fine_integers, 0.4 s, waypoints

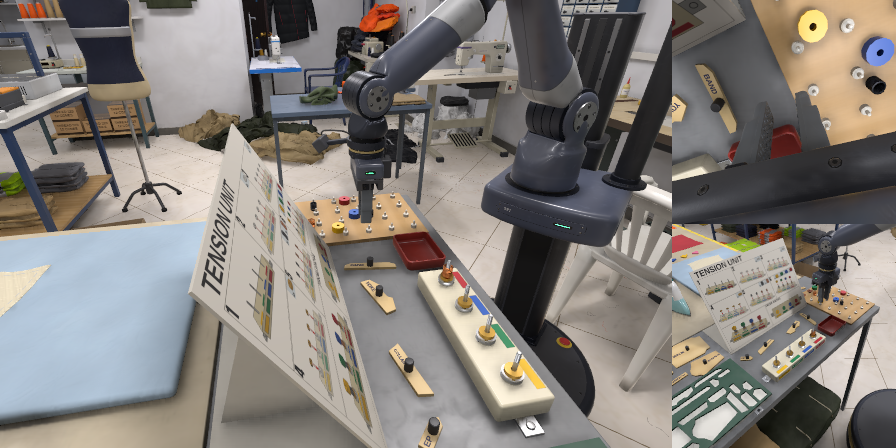R 507 -204 73, 0 0 -100, -70 -71 0, 24. Base. Camera 1023 185 419, -64 -58 -50, -66 75 -2
50669,-20380,7258,-29045,11930,48,2386,0,0,0

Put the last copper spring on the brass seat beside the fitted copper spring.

52034,-30203,5386,-28725,12809,66,2386,4,11,0
